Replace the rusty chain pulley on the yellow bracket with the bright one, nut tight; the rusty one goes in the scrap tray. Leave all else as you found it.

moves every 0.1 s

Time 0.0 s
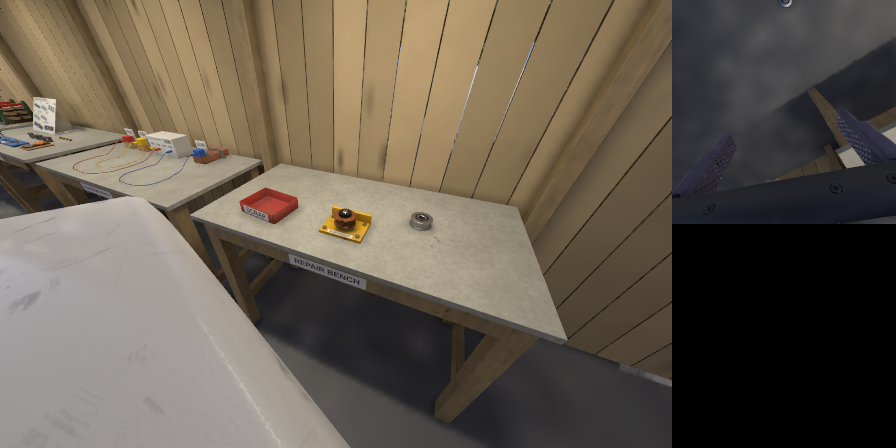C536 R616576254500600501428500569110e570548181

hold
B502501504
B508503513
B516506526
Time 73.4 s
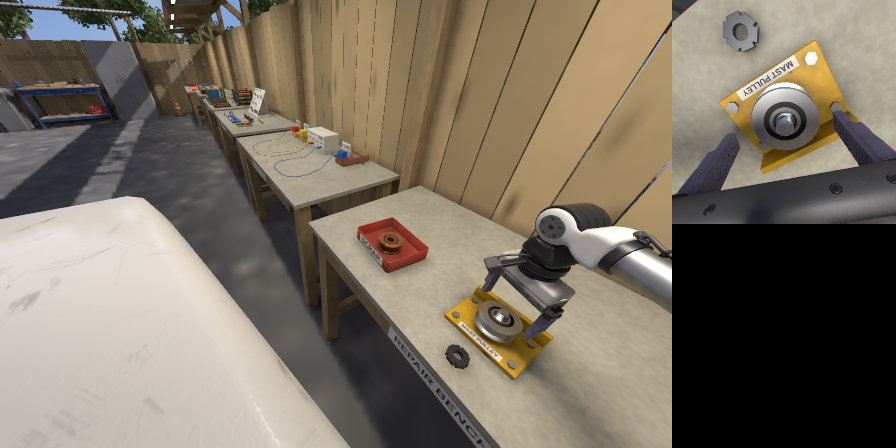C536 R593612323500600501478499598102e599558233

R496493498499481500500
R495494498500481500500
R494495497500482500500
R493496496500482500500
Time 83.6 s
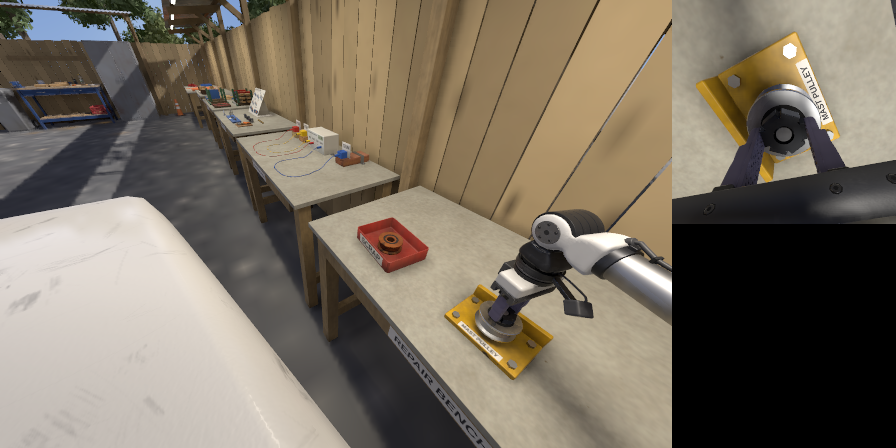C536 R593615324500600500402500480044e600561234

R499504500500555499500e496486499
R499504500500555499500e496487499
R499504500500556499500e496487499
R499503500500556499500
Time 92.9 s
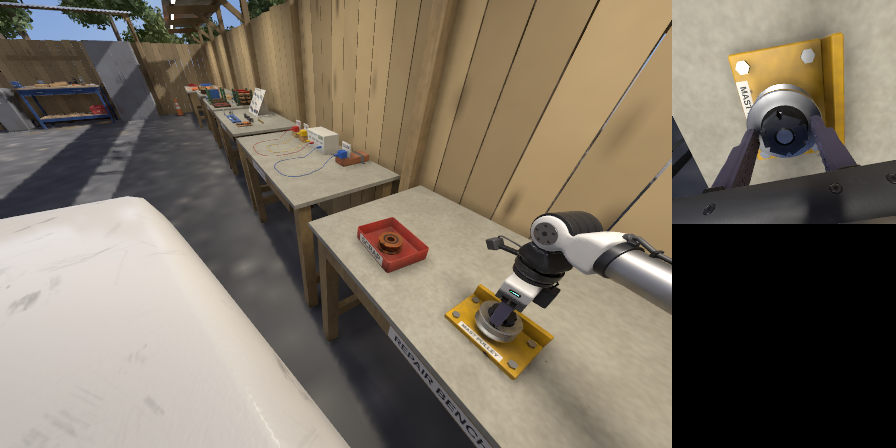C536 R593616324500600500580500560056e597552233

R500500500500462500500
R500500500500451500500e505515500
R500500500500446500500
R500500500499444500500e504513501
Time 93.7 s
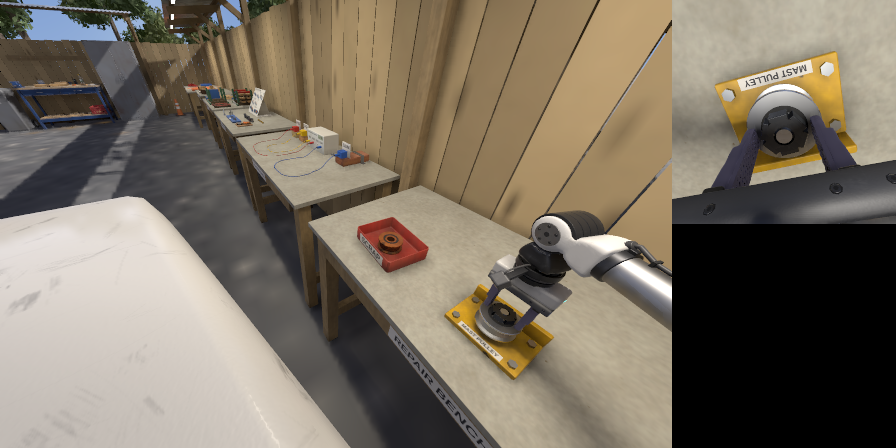C536 R593616324500600500442500582056e600564233

R500500500500444500500
R500500500500444500500e502511502
R500500500499444500500
R500500500499444500500e502510503
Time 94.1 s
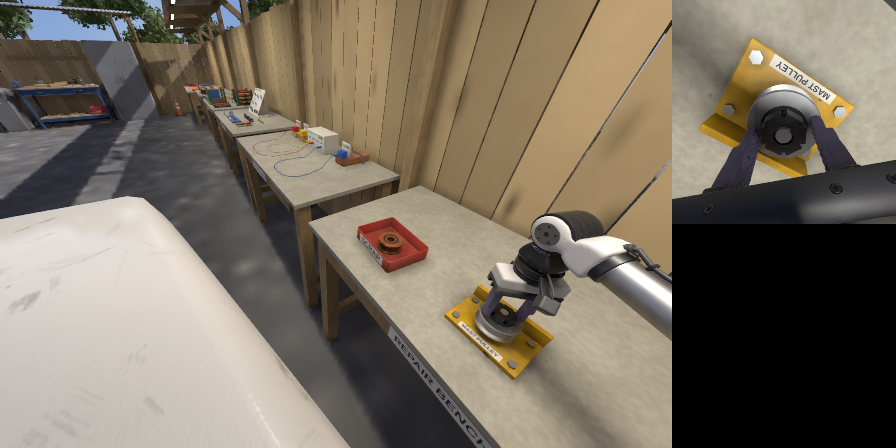C536 R593616324500600500401500513056e602570234

R500500500500445500500
R500500500500445500500e501508501
R500500500500444500500
R500500500500444500500e500502501
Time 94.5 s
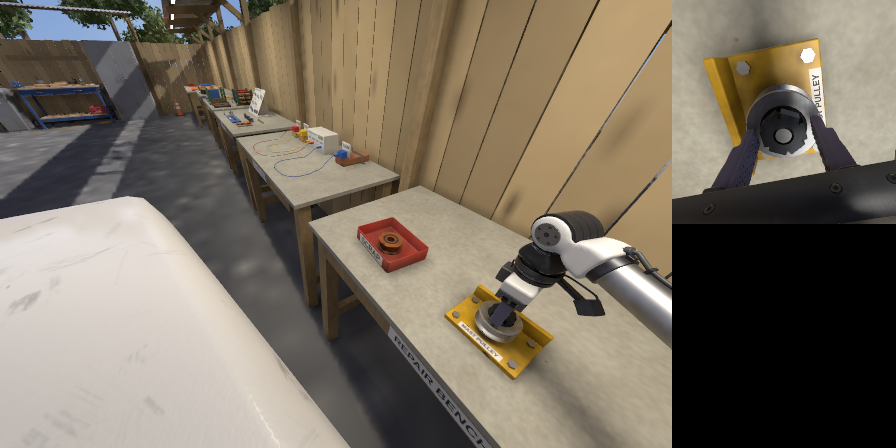C536 R593616324500600501423500436056e602574234

R500500500500444500500e499491498
R500500500499444500500e499491499
R500500500499444500500
R500501500500445500500e501509501
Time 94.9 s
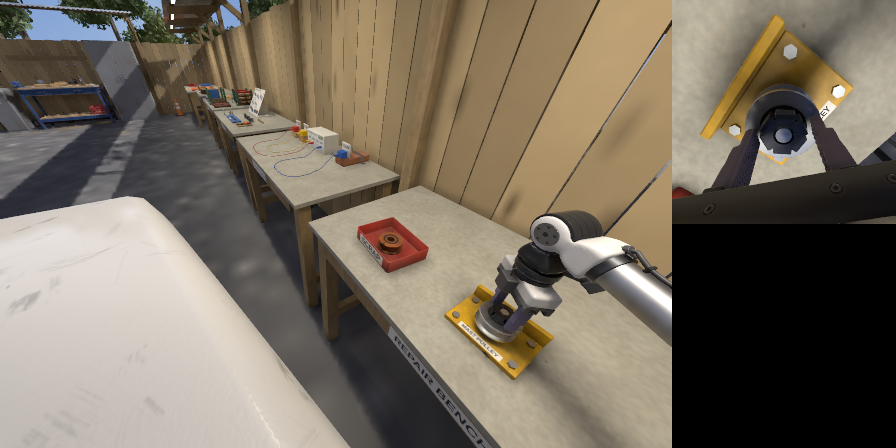C536 R593616323500600500495500400056e602573235

R500500500500445501500e500502501
R500500500500444500500e499492499
R500500500500444500500e499493499
R500499500500447500500
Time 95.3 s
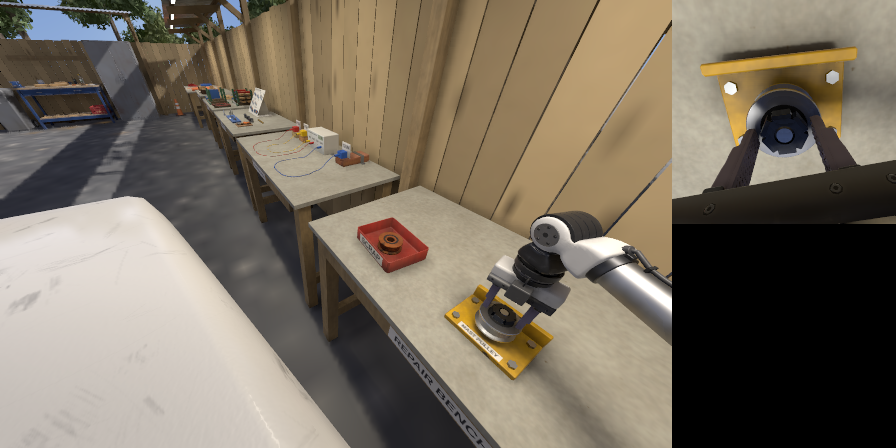C536 R593616324500600500569500428056e602572234

R500500500500454500500
R500500500500472500500
R500500500500489500500e500500500
R500500500
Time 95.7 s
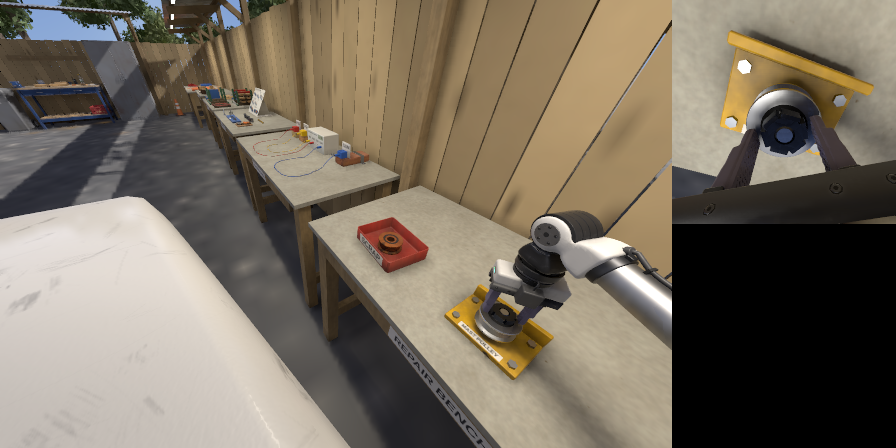C536 R593616324500600501590500456056e602574235

R500500500500500500460
R500500500500501500460
R500500500500501500460
hold
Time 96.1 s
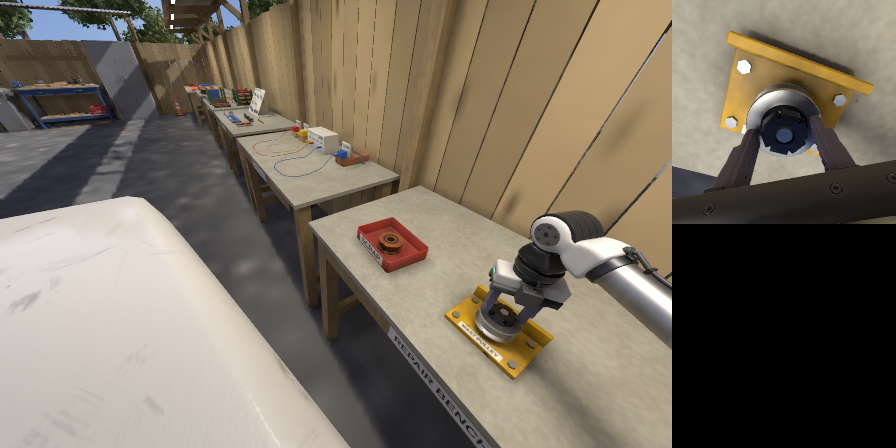C536 R593616324500600501589500455048e602574235

hold
R499500500500499500460
R499500500500499500490
R500500500500500501490
R500500500500500500490
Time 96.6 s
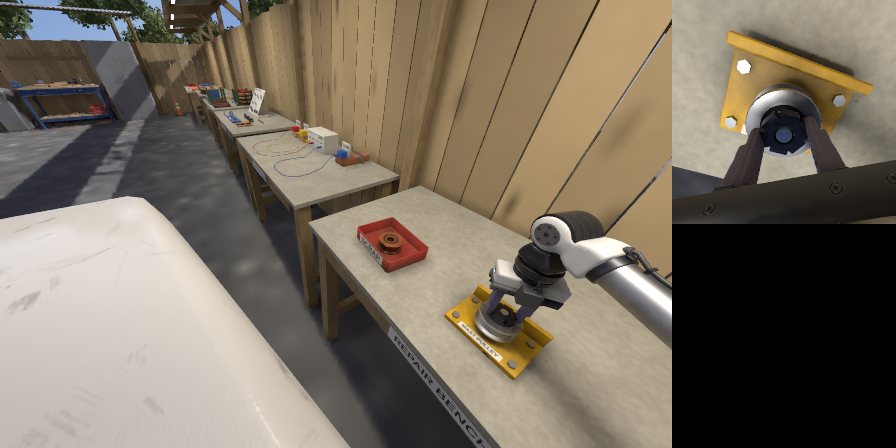C536 R593616323500600500590500456044e602574235

R499500500500500500500
hold
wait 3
R500500500500520500500e499495501
R500500500500540500500
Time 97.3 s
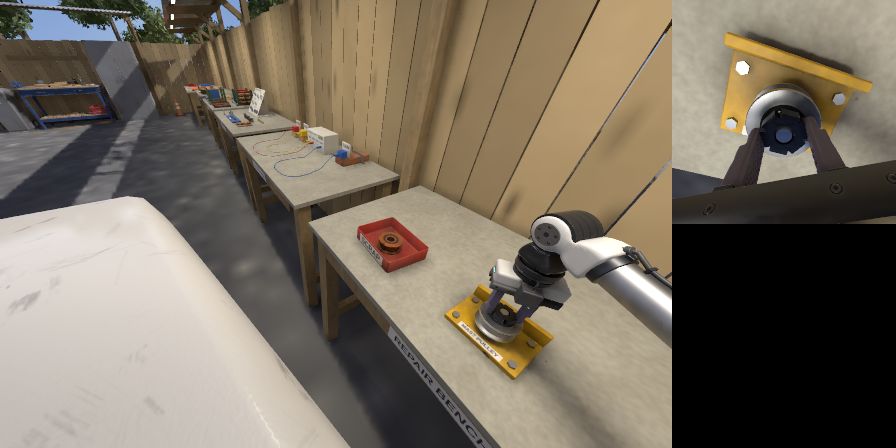C536 R593615323500600500584500446044e602573235

R500500500500551500500e499491499
R499500500500554500500
R499500500500556500500e498488498
R500500500500556500500
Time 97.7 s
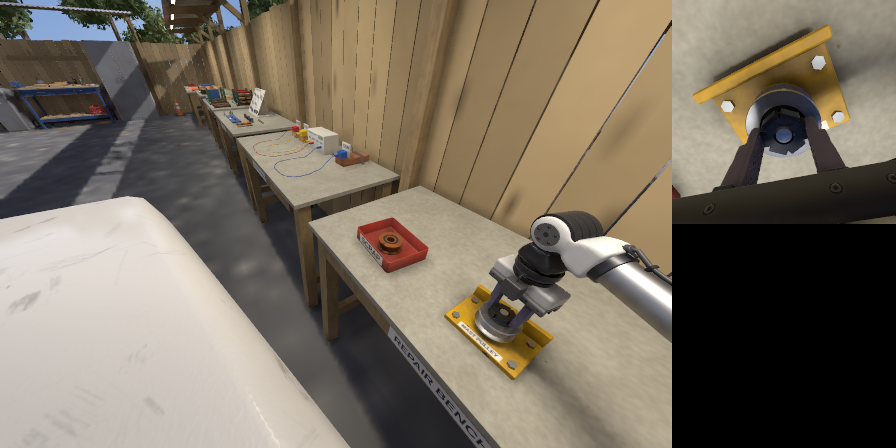C536 R593616324500600500522500403044e601569234

R500500500500556499500e498489498
R500500500500556499500e498488498
R500500500500555499500
R500500500500555499500e497487498
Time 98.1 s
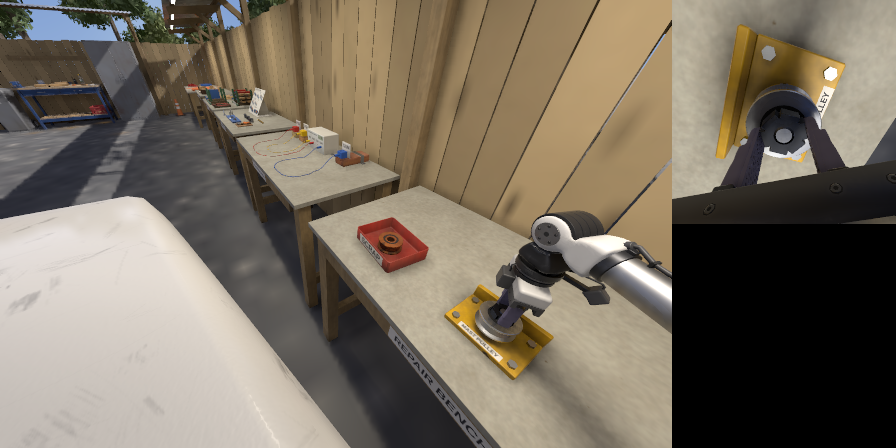C536 R593616324500600500444500417044e601565233

R500500500500556499500
R500500500500556499500e496484499
R500500500500556499500
R500500499500556499500e495483500
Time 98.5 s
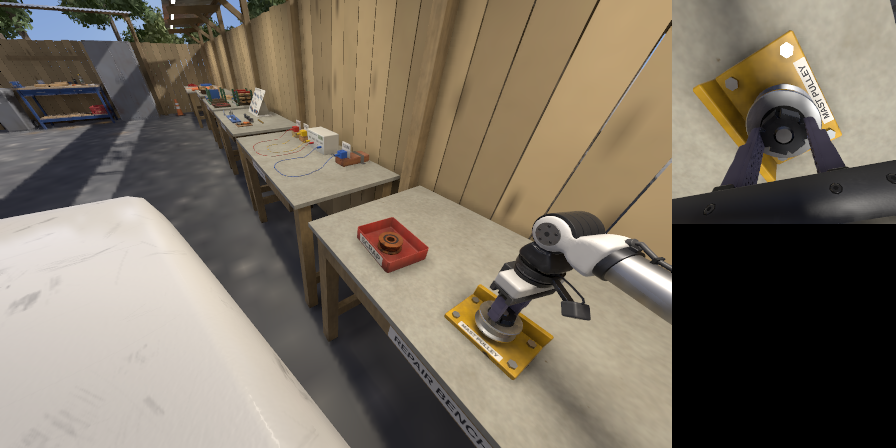C536 R593616324499600501401499485044e599559233

R500500499499556499500
R499500499499556499500e498493501
R499500499499556499500
R499500499499555499500
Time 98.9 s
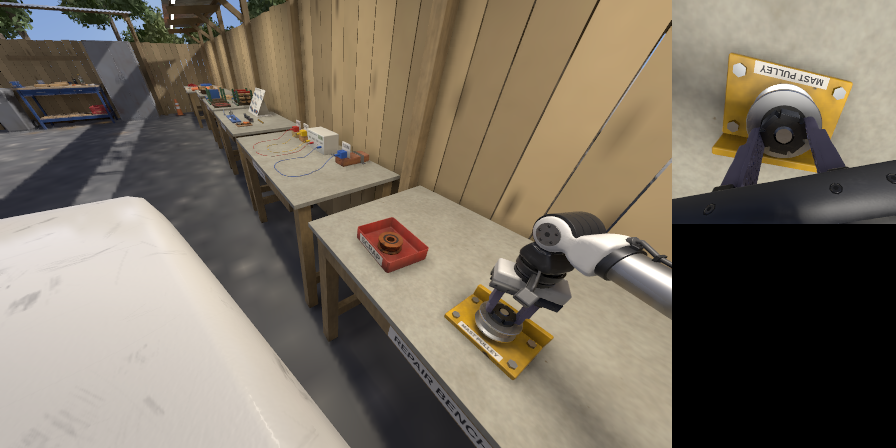C536 R593616324499600501422499562044e598556232

R499500499499555499500e500499502
R499500499499556499500e501503502
R499500499499556499500
R499500500499556500500e500500502
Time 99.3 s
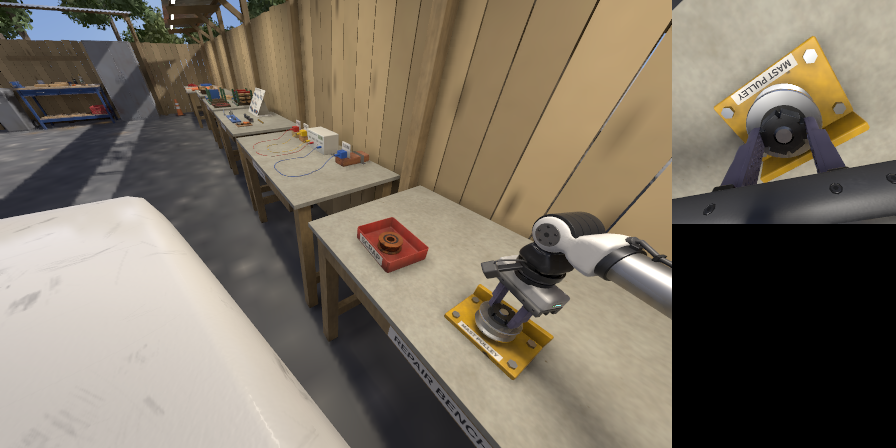C536 R593616324500600501492499600044e598555232

R499500500499556500500
R499501500499555500500
R499501500499553500500
R499501500499547500512
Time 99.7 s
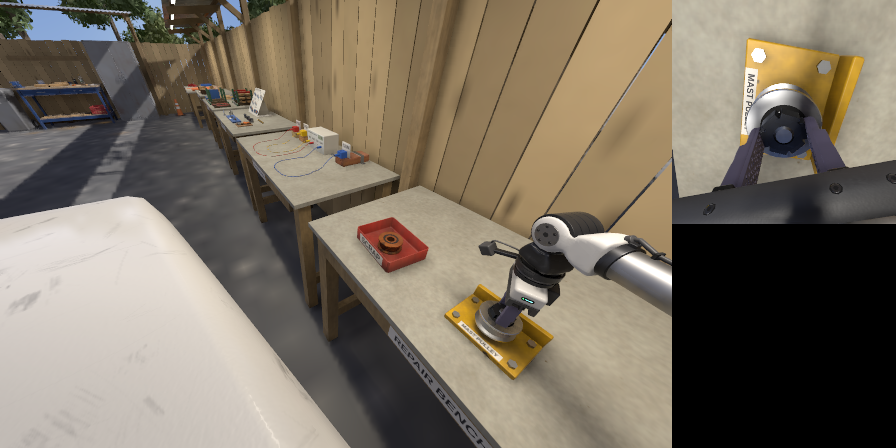C536 R593616324500600501566499575044e597553233

R499500500499529500500
hold
R500500500
R501500499500497500500
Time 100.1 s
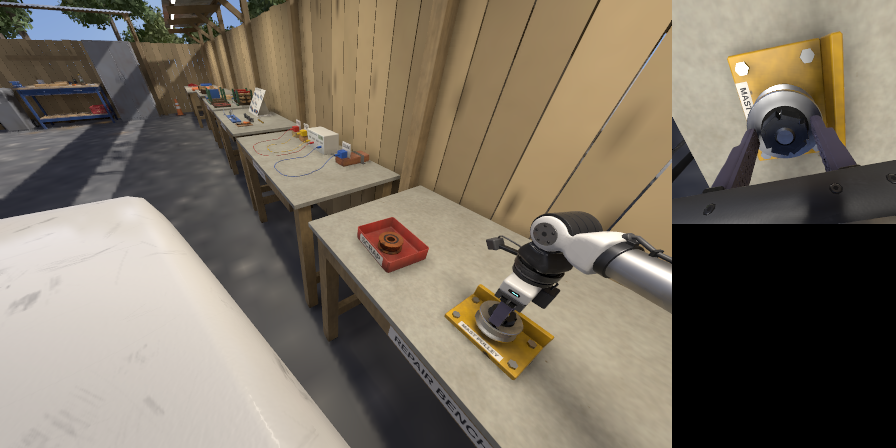C536 R593616324500600500583500555056e597551233

R500500500500480500500e502504499
R500500500500462500500
R500500500500450500500e505514500
R500501500500446500500
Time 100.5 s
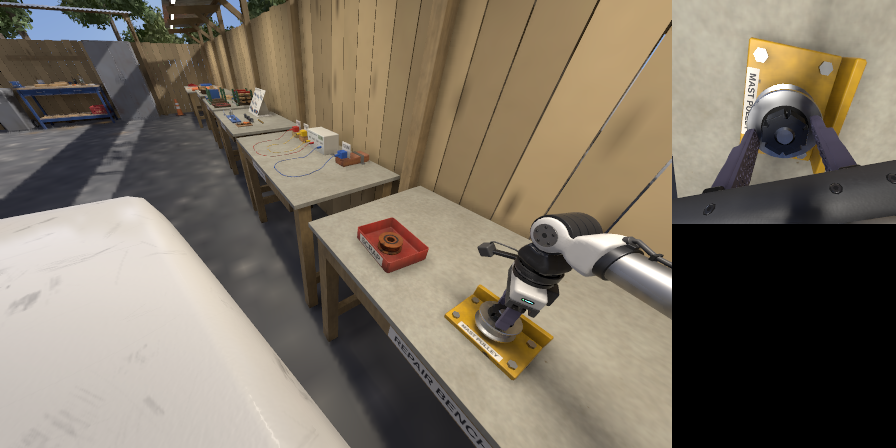C536 R593616323500600501549499587056e598555233

R500500500499445500500e504514501
R500500500499444500500
R500500501500444501500e504514501
R500500500500444501500
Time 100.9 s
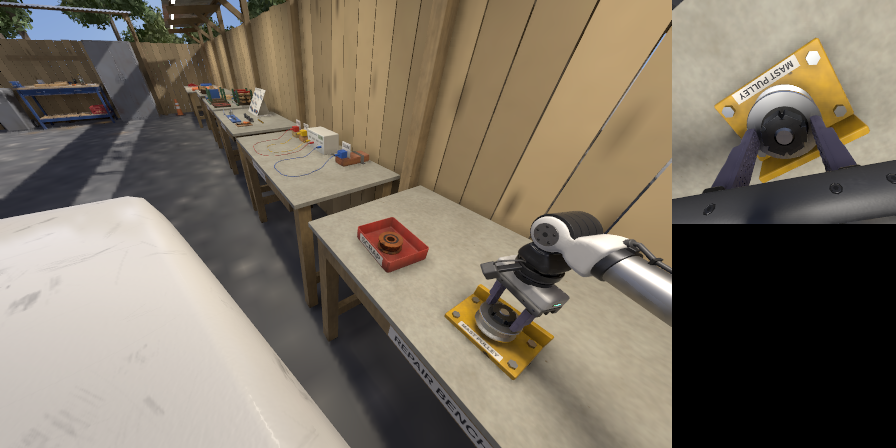C536 R593616323500600500469500595056e600561233

R500500500500445500500e503512502
R500500500500445500500
R500500500499444500500e502510503
R500500500499444500500
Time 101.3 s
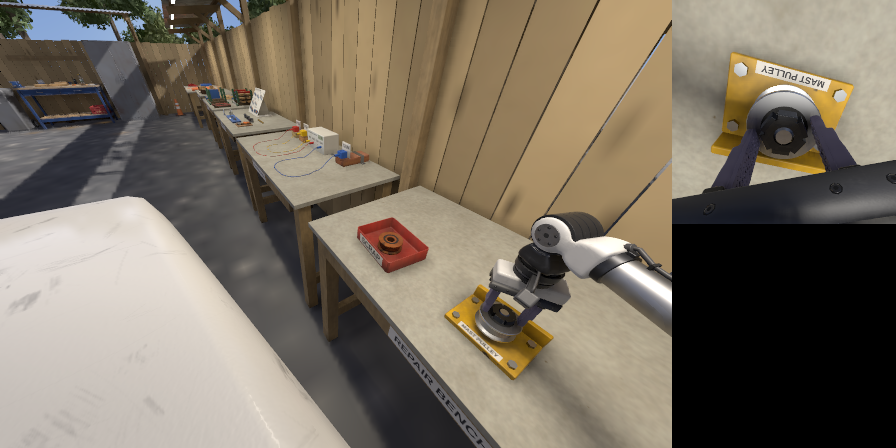C536 R593616324500600500409500542056e601567233

R500500500500444500500e502511502
R500500500500444500500
R500500500500444500500e501507502
R500501500500445500500
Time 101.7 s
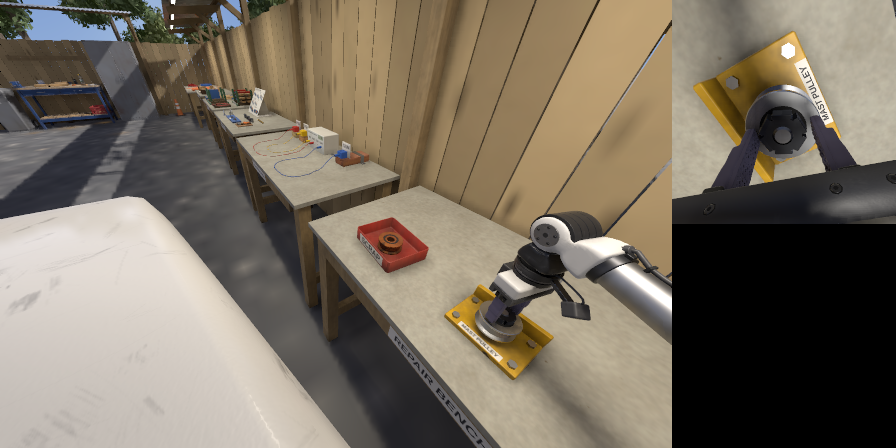C536 R593616324500600500407500462056e602571234

R500500500500445500500
R500500500500444500500e501508502
R500500500499444500500e499491500
R500500500499444500500e499490498
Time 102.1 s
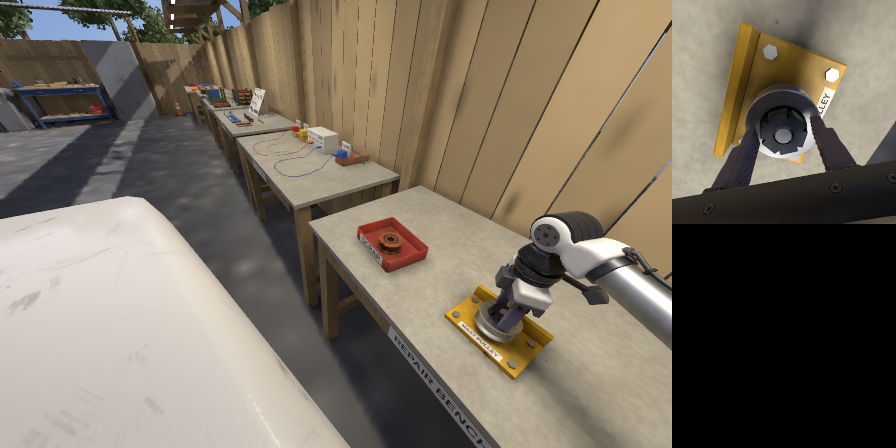C536 R593616323500600500465500406056e602573234

R500500500500444500500e500500499
R500500500500444501500
R500500500500445501500e501508500
R500500501500445500500e499492499
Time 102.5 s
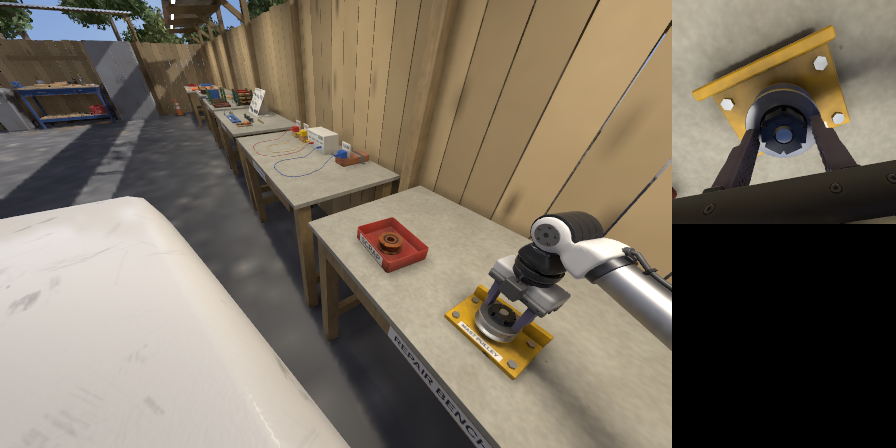C536 R593616323500600500544500410056e602574235

R500500500500447500500e499490497
R500500500500453500500
R500500500500471500500
R500500500
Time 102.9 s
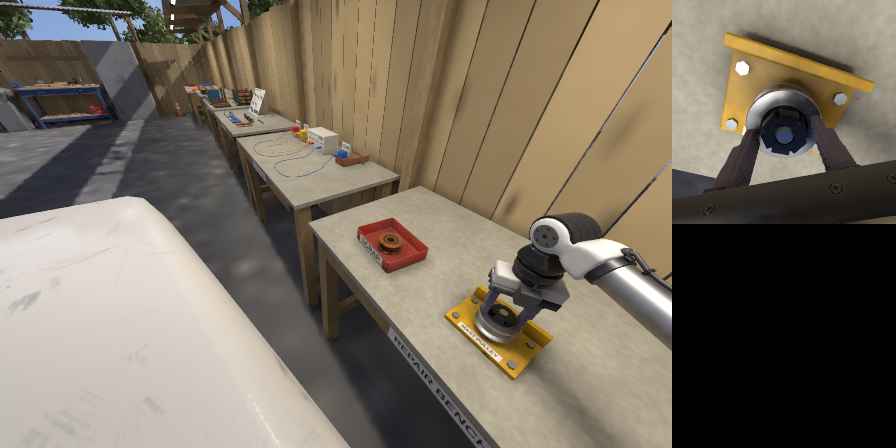C536 R593617324500600500589500455056e602574234

hold
R500500500500500500460
R500500500500500500460
R500500500500500500460
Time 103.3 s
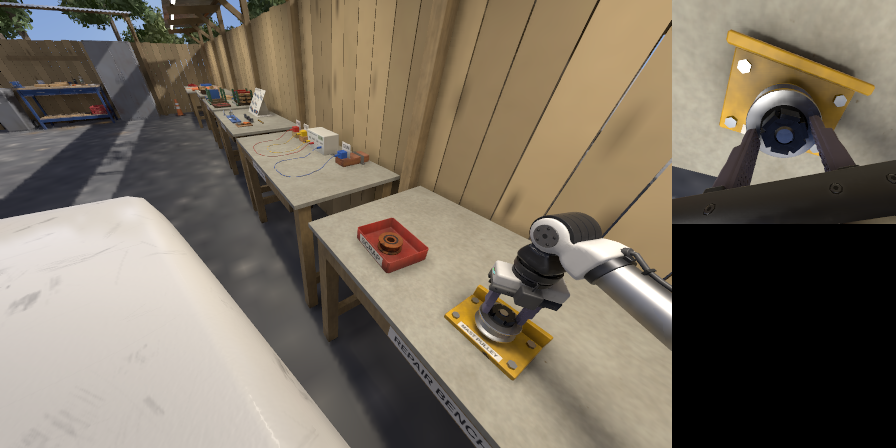C536 R593617324500600500590500456048e602574234

R500500500500501500460
R500500500500500500490
R500500500500500500490
R500500500500500500490
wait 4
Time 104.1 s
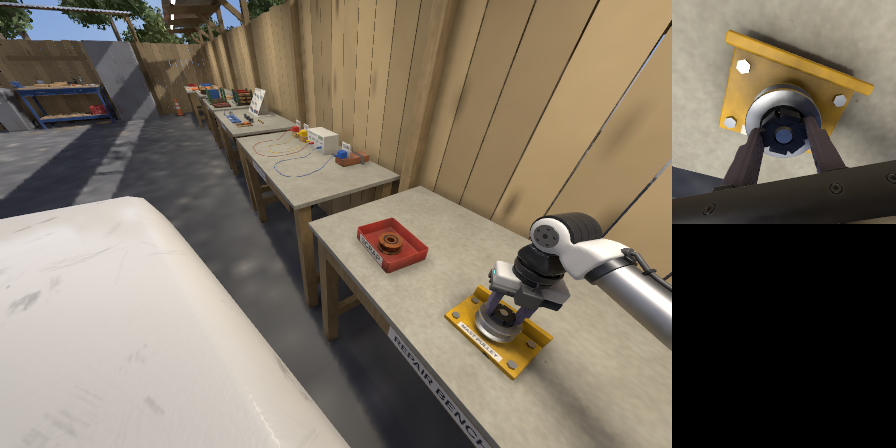C536 R593617323500600500590500456044e602574234

R500500500500520500500e499494499
R500500500500540500500
R500500500500551500500e498488499
R500500500500554500500
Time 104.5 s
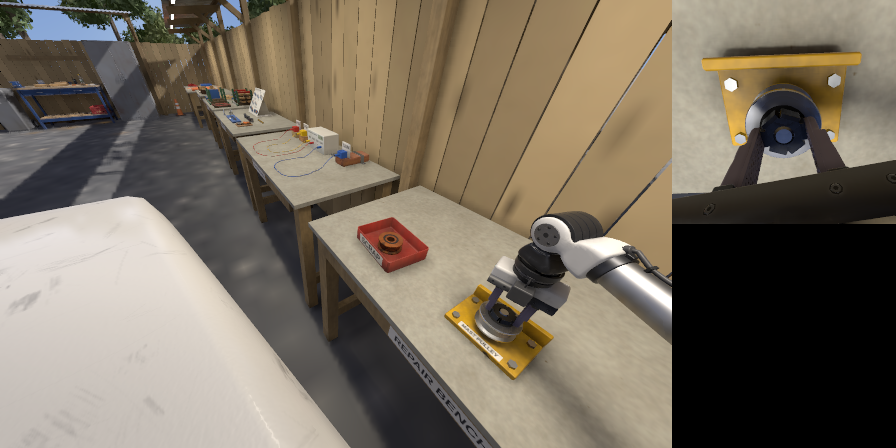C536 R593616323500600500559500419044e602570234

R500500500500555500500e498489498
R500500500500556499500
R500500500500556499500e498488498
R500500500500556499500e497486498
